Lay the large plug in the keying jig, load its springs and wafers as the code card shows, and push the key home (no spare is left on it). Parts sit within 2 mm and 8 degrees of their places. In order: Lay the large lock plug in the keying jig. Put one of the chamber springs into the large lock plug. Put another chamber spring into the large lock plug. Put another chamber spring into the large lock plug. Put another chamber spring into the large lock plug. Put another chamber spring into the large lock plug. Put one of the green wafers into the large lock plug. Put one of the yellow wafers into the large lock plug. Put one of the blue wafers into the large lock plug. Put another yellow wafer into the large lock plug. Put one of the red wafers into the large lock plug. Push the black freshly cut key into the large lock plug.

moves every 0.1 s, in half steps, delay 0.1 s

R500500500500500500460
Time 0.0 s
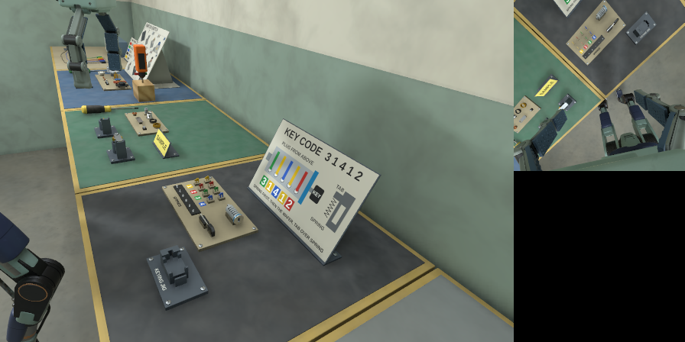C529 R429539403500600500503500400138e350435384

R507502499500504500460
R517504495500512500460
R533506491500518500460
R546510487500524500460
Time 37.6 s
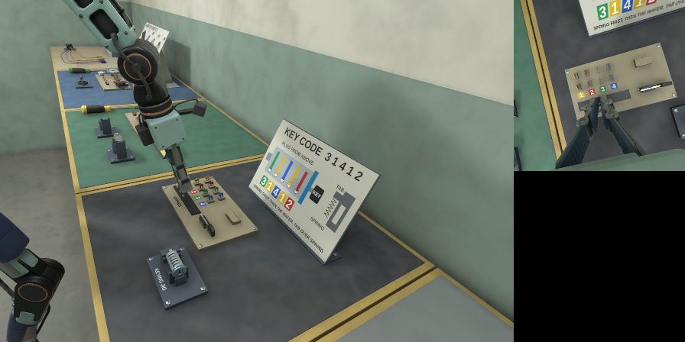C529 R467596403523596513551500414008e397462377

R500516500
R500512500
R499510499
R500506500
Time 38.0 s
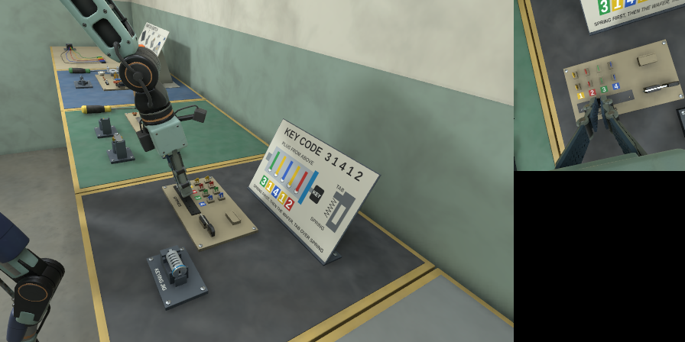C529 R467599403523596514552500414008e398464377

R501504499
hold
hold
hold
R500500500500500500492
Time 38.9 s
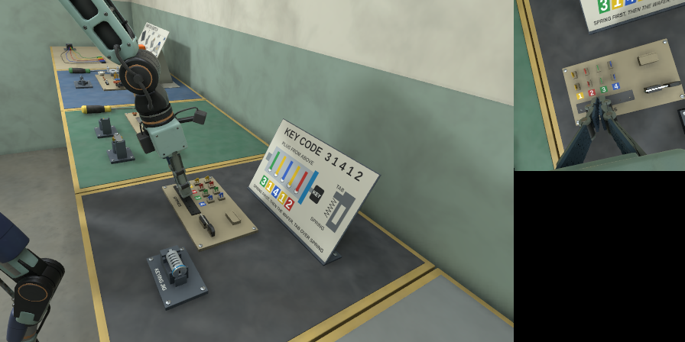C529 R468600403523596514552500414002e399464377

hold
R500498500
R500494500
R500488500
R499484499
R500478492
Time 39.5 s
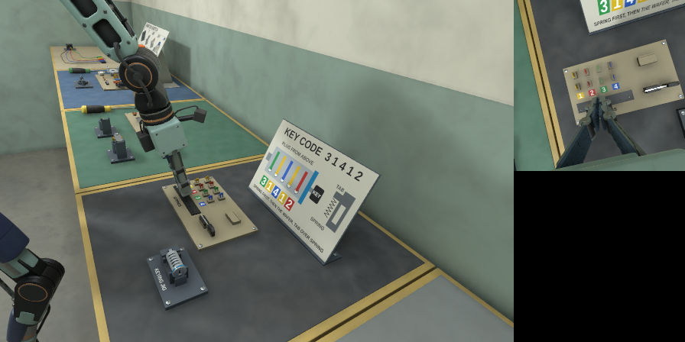C529 R468598403523596514552500414002e398463377

R502472482
R505468462
R509470442
R512474425
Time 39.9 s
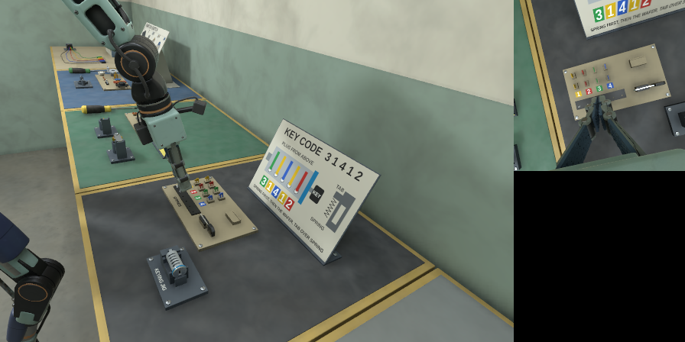C529 R468593398523596513551500414002e395460374

R513476414
R513480408
R513484408
R513490406
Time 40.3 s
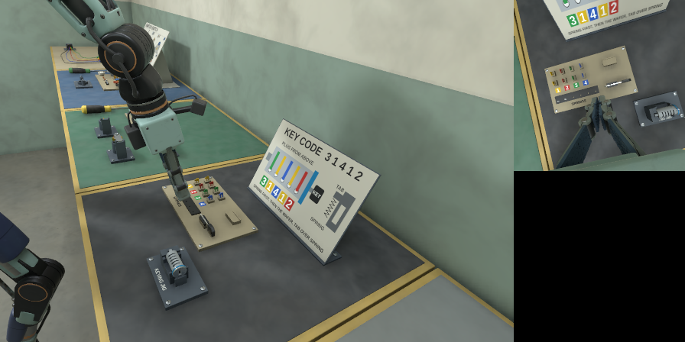C529 R471587380523596514552500414002e392459362

R513492406
R513496406
R511498410
R511500421
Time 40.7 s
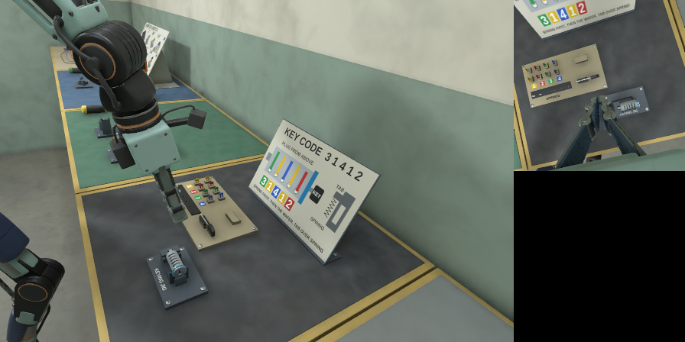C529 R473585360523596514552500414002e390462351

R509506437
R508510454
R504512469
R502512484
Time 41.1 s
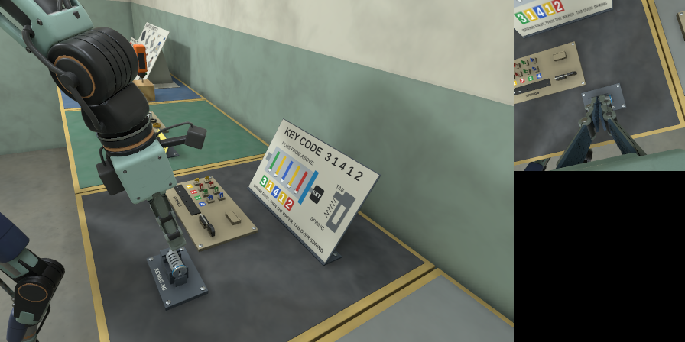C529 R475586345522596514552500414002e390466343

R502512496
R500510500
R500508500
hold
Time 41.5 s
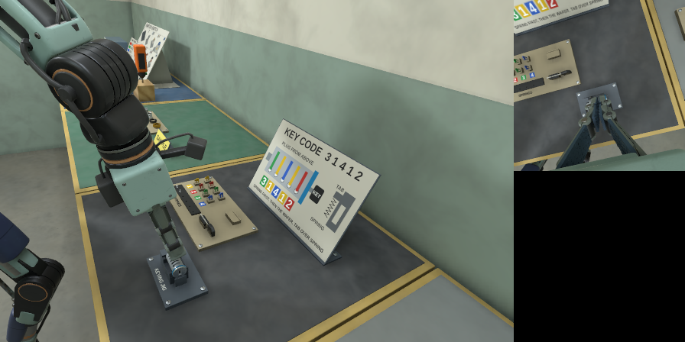C529 R476589343523596513552500414002e391468342

hold
hold
hold
R499502501
R499506501500500497500
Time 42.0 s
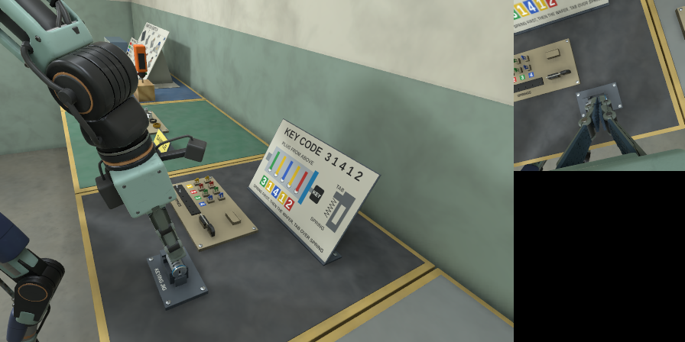C529 R476589343523596513552500414002e391468342

R500508500
R500508500
R500508500
R500506500
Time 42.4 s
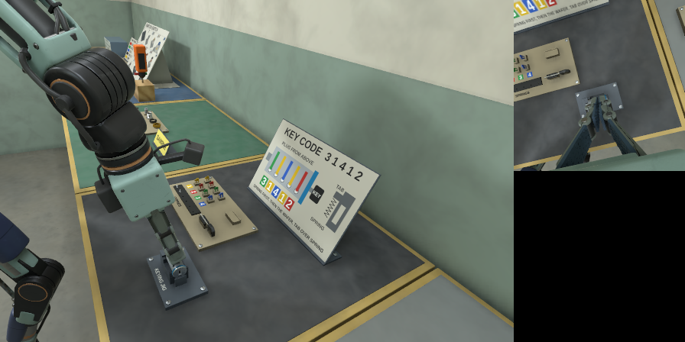C529 R476591343524596514551499414002e391468341

R500504500
hold
hold
hold
R500500500500500500510
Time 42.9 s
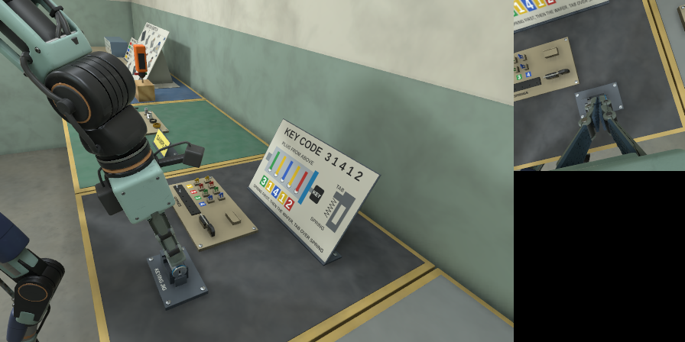C529 R476592343524596513552499414002e392469341

R500500500500500500503
R500498500
R500494500
R500488500
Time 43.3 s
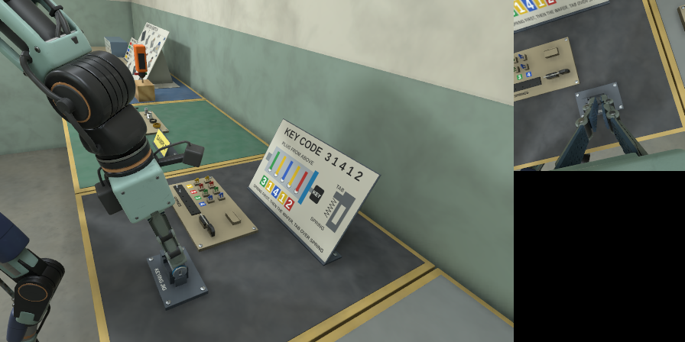C529 R476592343524596513552499414008e392469341

R500482500
R500480508
R496482523
R492486544
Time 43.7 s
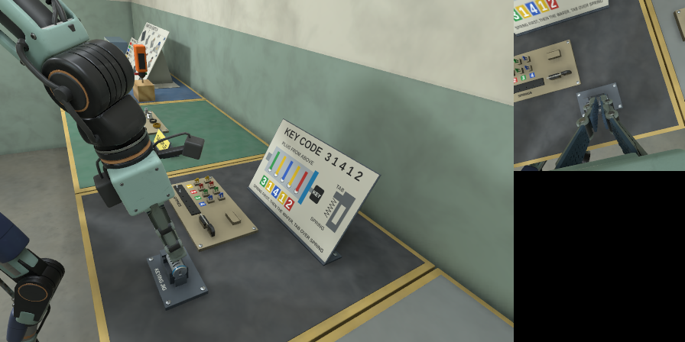C529 R476588344524596513551499414008e390467342

R488492560
R488496577
R486498590
R484502600500500503500
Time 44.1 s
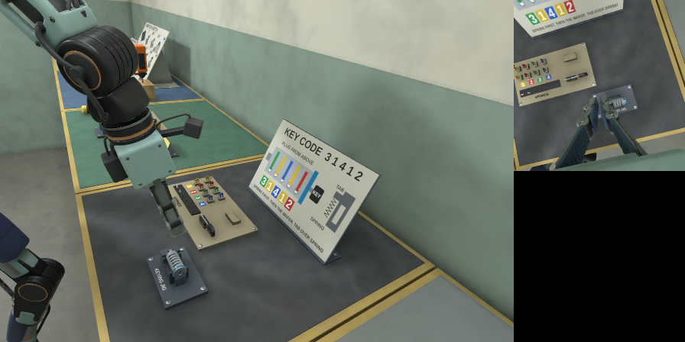C529 R473586356524596513551499414008e390462349

R483504601
R483508599
R481510600
R483514599
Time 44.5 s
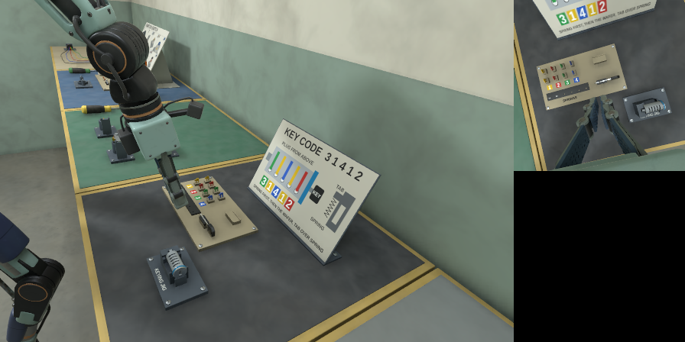C529 R470587379523596513551499414008e391459362

R484518600
R486522587
R486524573
R490526553
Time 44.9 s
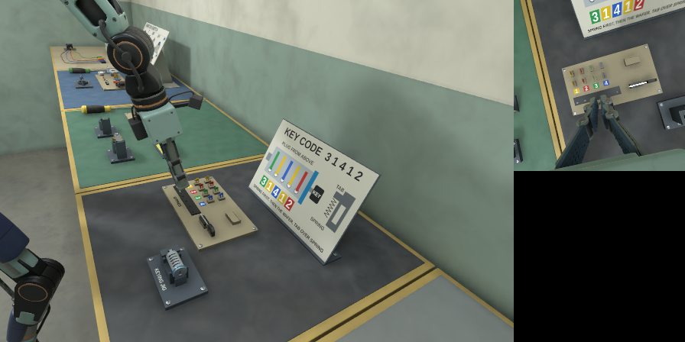C529 R466591399523596513551500414008e393458375

R493526534
R498524516500498500500
R498520504
R499514501
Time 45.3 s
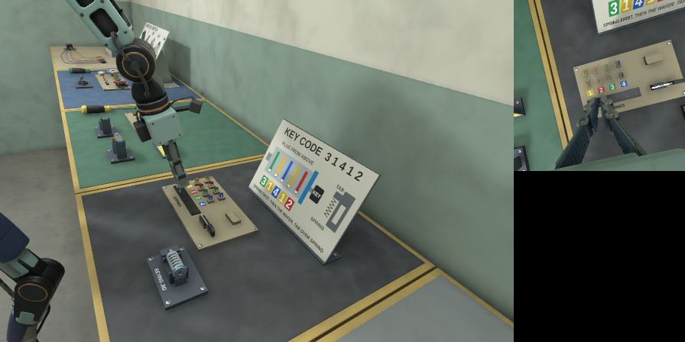C529 R465596408523597513552500414008e396461381

R500512500
R500510500
R500508500
hold
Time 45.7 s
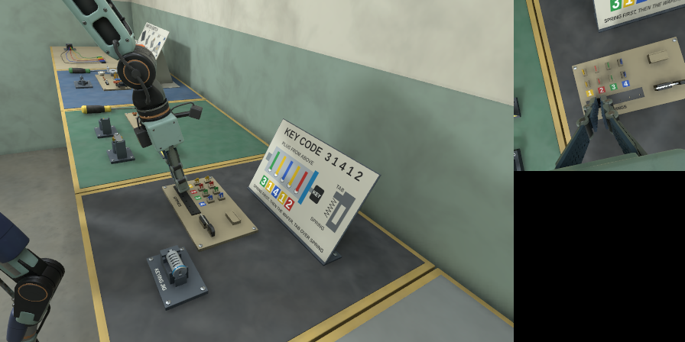C529 R465599408523596513552500415008e398463381

hold
hold
R500500500500500500492
hold
hold
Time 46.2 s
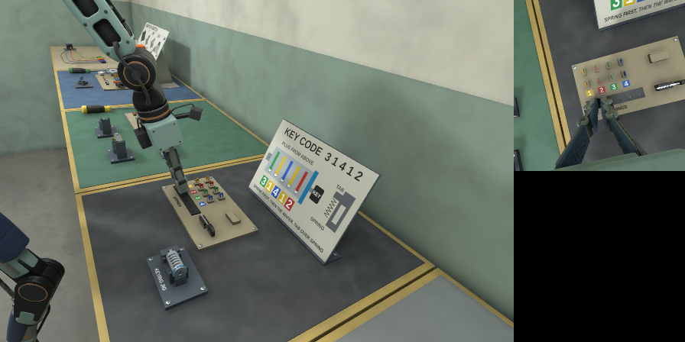C529 R464600408523596513552500415007e398463381

hold
hold
hold
R500496500
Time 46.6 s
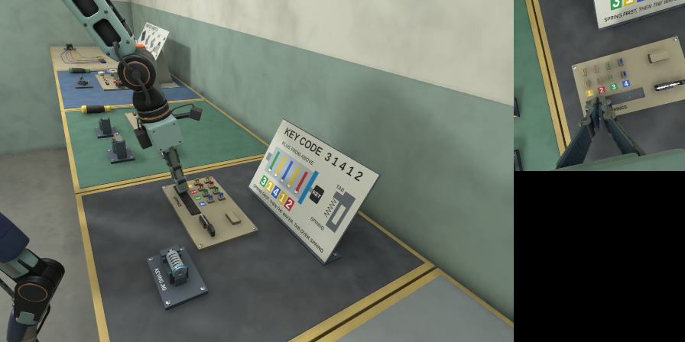C529 R464600408523596513552500415002e398463381

R500494500
R500490500
R499484499
R500478492
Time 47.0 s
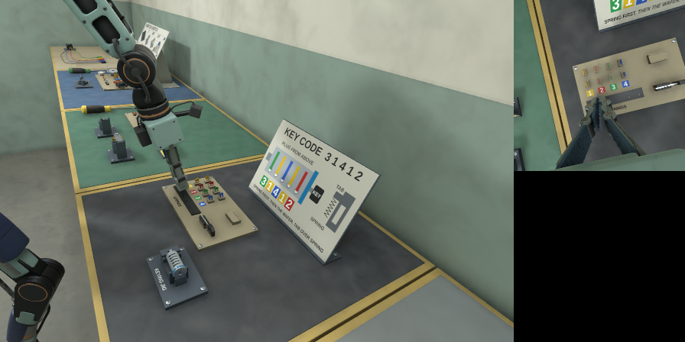C529 R464598408523596513552500415002e397462381

R505472482
R508470465
R510472447
R513474430
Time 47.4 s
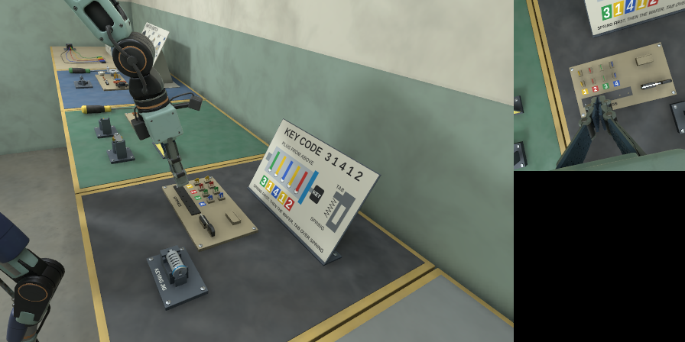C529 R465592402523596513552499415002e394459377

R515478417
R515482414
R517486413
R515488411
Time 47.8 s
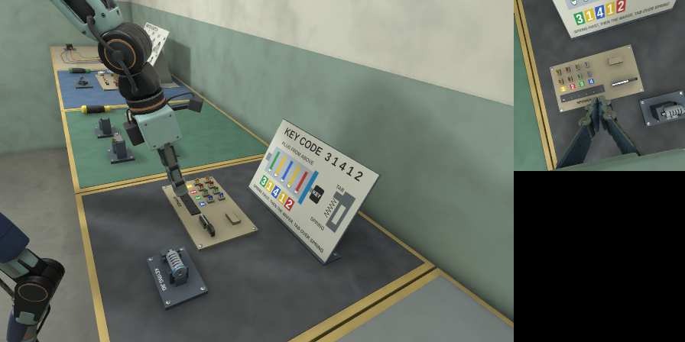C529 R469587384523596513552500415002e392458366

R515492411
R515494411
R517494413
R517496410
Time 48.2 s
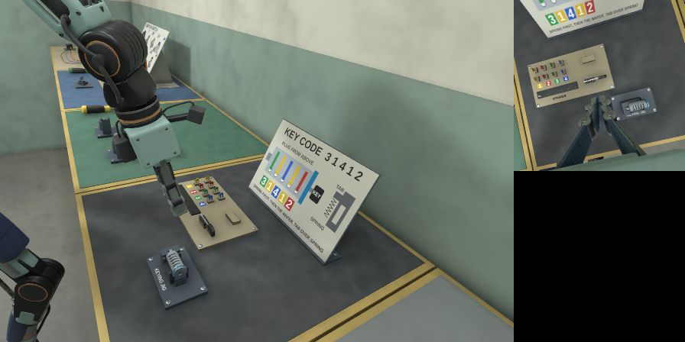C529 R472585365523597513552500415002e390460355

R515500414
R515502425
R512506440
R507510458
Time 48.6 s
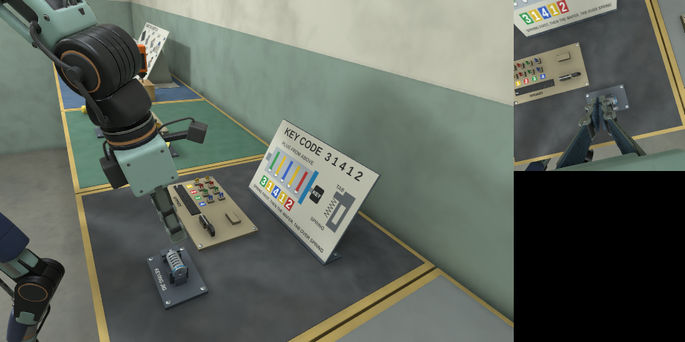C529 R476585347523596514552500415002e390465345

R504512472
R503512486
R502512496
R500510500
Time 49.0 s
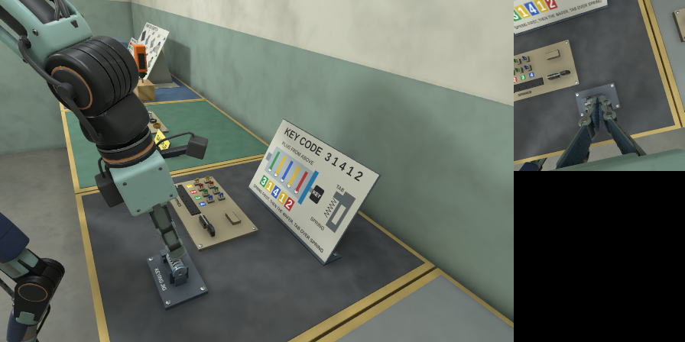C529 R476588342522597513552500415002e391468342

R500506500
hold
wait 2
R500502500
R500504500500500497500
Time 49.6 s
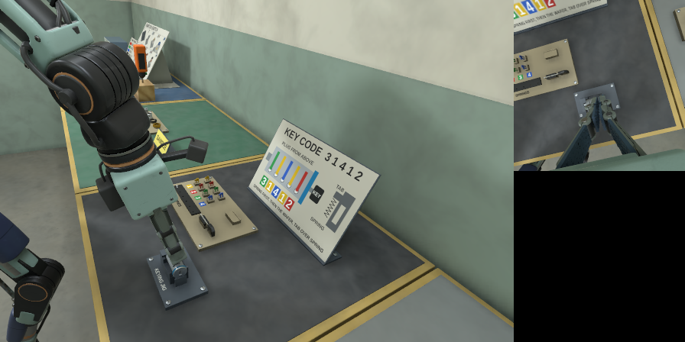C529 R477589342523597513552499415002e392468342

R500506500
R500508500
R500510500
R500510500
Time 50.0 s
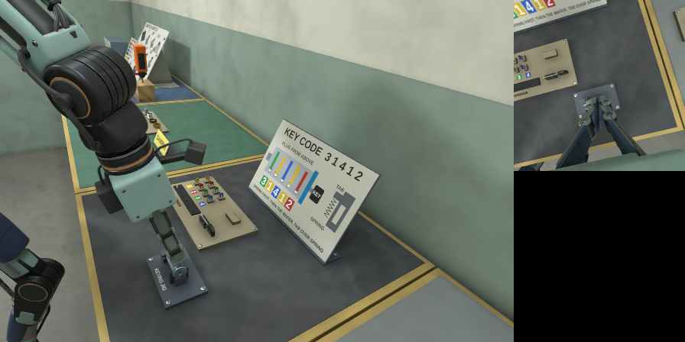C529 R477590342524596513552499415002e392469341

hold
hold
hold
R500500500500500500510
